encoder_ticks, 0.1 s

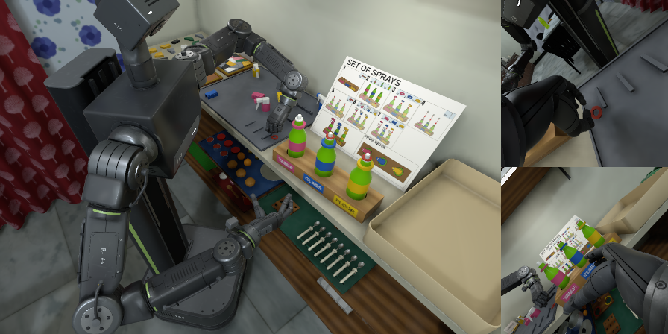R joints -9 47 -21 126 120 -23 10, 375 -72 931, -14 99 0, 99 14 0, 81, tips 13 -10 103, 18 89 104, 3 90 105, -11 90 102, -24 88 86. L joints 95 80 -114 114 118 -75 -101, 332 307 860, 2 3 -100, 59 81 4, 3, tips 14 -28 91, 15 -50 91, 6 -37 62, -8 -33 56, -18 -33 50. Torso joints 682. Base. Camera 449 -578 1569, -17 68 -71, 98 20 -4
1945,2582,1812,3478,3408,1788,2158,81,13,-10,103,18,89,104,3,90,105,-11,90,102,-24,88,86,3124,2953,749,3343,3396,1190,896,3,14,-28,91,15,-50,91,6,-37,62,-8,-33,56,-18,-33,50,682,0,0,2048

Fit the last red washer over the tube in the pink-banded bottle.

1945,2582,1812,3478,3408,1788,2158,81,13,-10,103,18,89,104,3,90,105,-11,90,102,-24,88,86,3115,2949,746,3340,3393,1200,892,22,13,-15,91,13,-64,91,6,-37,62,-8,-33,56,-18,-33,50,682,0,0,2048
